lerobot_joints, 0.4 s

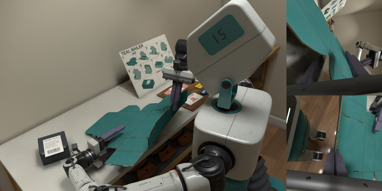R joints 126 45 -85 122 -49 79 -8, 297 -64 997, 1 37 -93, 100 0 0, 3. L joints 79 43 -100 70 3 76 -20, 485 74 878, -23 -97 0, 0 0 100, 70. Torso joints 203. Base. Camera -58 747 1606, 45 -72 -52, -86 -50 -5
{"right_j1.pos": 126.0, "right_j2.pos": 45.0, "right_j3.pos": -85.1, "right_j4.pos": 121.6, "right_j5.pos": -48.9, "right_j6.pos": 79.5, "right_j7.pos": -8.3, "right_grip.pos": 2, "left_j1.pos": 79.1, "left_j2.pos": 43.2, "left_j3.pos": -100.3, "left_j4.pos": 69.8, "left_j5.pos": 3.2, "left_j6.pos": 76.4, "left_j7.pos": -19.9, "left_grip.pos": 55, "t1.pos": 203.3, "forward.pos": 0.0, "left.pos": 0.0, "turn_left.pos": 0.0}

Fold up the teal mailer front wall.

{"right_j1.pos": 126.0, "right_j2.pos": 45.0, "right_j3.pos": -85.0, "right_j4.pos": 121.6, "right_j5.pos": -48.9, "right_j6.pos": 79.5, "right_j7.pos": -8.3, "right_grip.pos": 0, "left_j1.pos": 79.2, "left_j2.pos": 43.2, "left_j3.pos": -100.3, "left_j4.pos": 69.9, "left_j5.pos": 3.2, "left_j6.pos": 76.4, "left_j7.pos": -19.9, "left_grip.pos": 0, "t1.pos": 203.3, "forward.pos": 0.0, "left.pos": 0.0, "turn_left.pos": 0.0}
